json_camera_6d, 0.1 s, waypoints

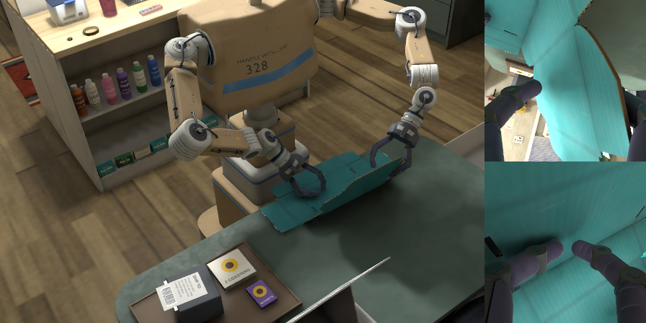R 238 90 1705, 75 62 23, 65 -76 -4, 7, tips 0 -10 144, 0 14 147. L 415 20 1611, -51 86 -1, 82 49 -30, 44, tips 0 31 146, 0 -30 146. Base. Camera 1196, -9 -77 -64
{"right": {"position": [0.238, 0.090, 1.705], "rotation": [-0.150, -0.184, 0.971, 0.650, -0.759, -0.044], "gripper": 0.007, "thumb": [0.000, -0.010, 0.144], "index": [0.000, 0.014, 0.147]}, "left": {"position": [0.415, 0.020, 1.611], "rotation": [0.257, 0.160, 0.953, 0.819, 0.487, -0.303], "gripper": 0.044, "thumb": [0.000, 0.031, 0.146], "index": [0.000, -0.030, 0.146]}, "base": [0.000, 0.000, 0.000]}

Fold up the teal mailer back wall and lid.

{"right": {"position": [0.236, 0.098, 1.712], "rotation": [-0.157, -0.190, 0.969, 0.656, -0.753, -0.041], "gripper": 0.038, "thumb": [0.000, -0.041, 0.151], "index": [0.000, 0.014, 0.146]}, "left": {"position": [0.410, 0.008, 1.620], "rotation": [0.374, 0.222, 0.901, 0.751, 0.497, -0.434], "gripper": 0.042, "thumb": [0.000, 0.028, 0.146], "index": [0.000, -0.030, 0.146]}, "base": [0.000, 0.001, 0.000]}
